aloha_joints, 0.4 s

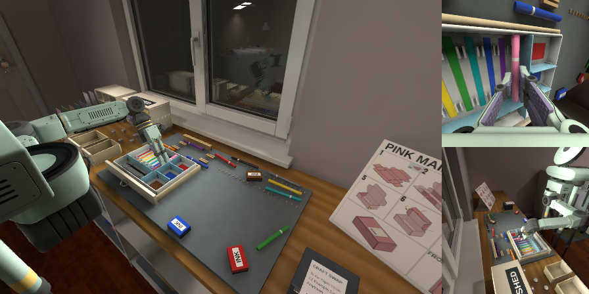R joints -93 91 90 101 58 86 -7, 604 216 57, -1 -52 -86, 0 -86 52, 12. Torso joints 585. Base. Camera 207 -396 563, 67 51 -54, 61 -79 0
[-1.618, 1.592, 1.578, 1.765, 1.010, 1.492, -0.119, 0.10, 0.585, 0.000, 0.000, 0.000]

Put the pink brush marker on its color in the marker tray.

[-1.619, 1.584, 1.589, 1.779, 1.022, 1.477, -0.126, 0.08, 0.585, 0.000, 0.000, 0.000]
